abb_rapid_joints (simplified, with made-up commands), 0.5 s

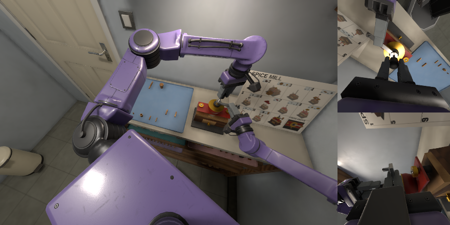R joints 91 36 56 106 132 -46 -110, 573 14 179, 67 74 0, 0 1 -100, 7. L joints 109 23 77 80 -38 -107 142, 549 74 248, 0 0 -100, -80 60 0, 25. Torso joints 810. Base. Head 40 58. Camera 103 44 661, 41 34 -85, 64 -77 0
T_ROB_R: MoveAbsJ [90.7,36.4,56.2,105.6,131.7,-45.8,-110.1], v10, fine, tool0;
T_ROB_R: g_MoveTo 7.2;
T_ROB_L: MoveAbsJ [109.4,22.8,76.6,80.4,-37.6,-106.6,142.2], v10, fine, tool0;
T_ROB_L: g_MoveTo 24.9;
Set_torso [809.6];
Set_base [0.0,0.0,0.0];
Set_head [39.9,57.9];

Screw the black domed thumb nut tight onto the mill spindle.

T_ROB_R: MoveAbsJ [90.7,36.4,56.2,105.6,131.8,-45.7,-110.3], v10, fine, tool0;
T_ROB_R: g_MoveTo 0.0;
T_ROB_L: MoveAbsJ [108.9,23.0,76.3,80.8,-38.4,-105.6,141.8], v20, fine, tool0;
T_ROB_L: g_MoveTo 0.2;
